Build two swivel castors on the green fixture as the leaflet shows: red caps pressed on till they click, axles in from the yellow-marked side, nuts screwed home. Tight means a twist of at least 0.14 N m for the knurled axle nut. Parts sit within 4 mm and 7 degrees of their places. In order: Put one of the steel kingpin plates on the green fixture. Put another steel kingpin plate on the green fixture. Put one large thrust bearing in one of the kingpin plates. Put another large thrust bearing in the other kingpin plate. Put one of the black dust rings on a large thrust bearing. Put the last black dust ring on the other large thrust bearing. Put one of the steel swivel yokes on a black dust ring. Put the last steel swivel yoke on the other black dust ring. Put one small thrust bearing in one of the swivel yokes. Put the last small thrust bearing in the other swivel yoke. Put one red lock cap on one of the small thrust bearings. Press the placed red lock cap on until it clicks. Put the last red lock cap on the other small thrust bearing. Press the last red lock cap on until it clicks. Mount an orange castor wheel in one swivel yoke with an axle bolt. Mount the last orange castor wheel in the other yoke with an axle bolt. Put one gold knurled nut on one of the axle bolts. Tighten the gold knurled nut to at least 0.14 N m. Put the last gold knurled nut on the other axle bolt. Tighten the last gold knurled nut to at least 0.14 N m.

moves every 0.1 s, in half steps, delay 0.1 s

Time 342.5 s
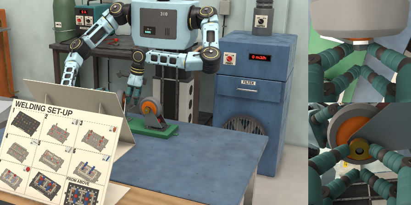C519 R451644692600499495502597522020t518482631i519518631m481506627r481493627e407599755 L475644683483598503517500599013t518515631i519486630m481496630r481507630e560592669

R500482488646500477500 Li502518492
R500484484647500479500 Li502518492
R500488482649500479500 Li502518492
R499492480649502479500 Li502518492
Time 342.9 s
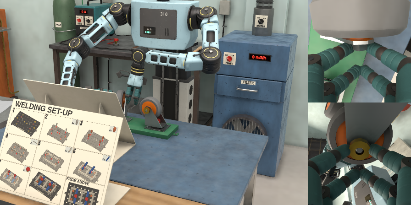C519 R451641689599492491512547587020t518482631i519518631m481506627r481493627e406597754 L475644683483599503517500599013t518515631i519486630m481496630r481507630e560592669

R499498480647502479500 Li502518492
R499502480647502479500 Li502518492
R498506482647502479500e492484487 Li502518492
R498510484647502479500e492482487 Li502518492
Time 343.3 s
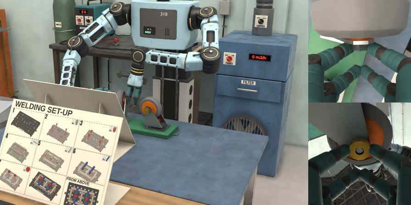C519 R450640686598492484514474596020t518482631i519518631m481506627r481493627e404595753 L475644683483599503517500599013t518515631i519486630m481496630r481507630e560592669

R500514486647502479500e494480485 Li502518492
R501518490646502477500e494482485 Li502518492
R501520494648502477500 Li502518492
R502520498649500479500 Li502518492
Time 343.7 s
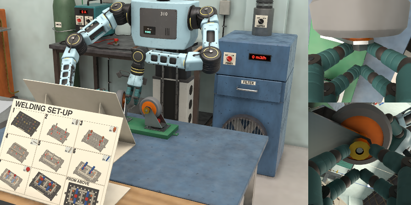C519 R450643683597497477505406533020t518482631i519518631m481506627r481493627e403592751 L475644683483599503517500599013t518515631i519486630m481496630r481507630e560592669

R502520502647500479500 Lt500486494i502522489m500519488r500480489
R503520508647500479500 Lt500489496i502518492m500516491r500484492
R503518512647502479500 Li502518492
R504516516647502479500e503478473 Li502518492
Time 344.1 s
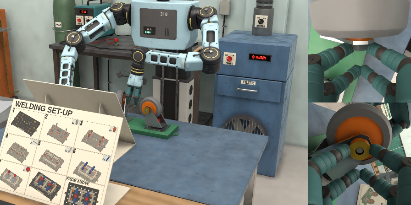C519 R450647683597505478494413451020t518482631i519519631m481506627r481493627e402589749 L475644683483599503517500599013t518515631i519486630m481496630r481507630e560592669

R504512518647500479500 Li502518492
R505508522647500479500 Li502518492
R505502522647500479500 Li502518492
R505498524643500482500e504492485 Li502518492
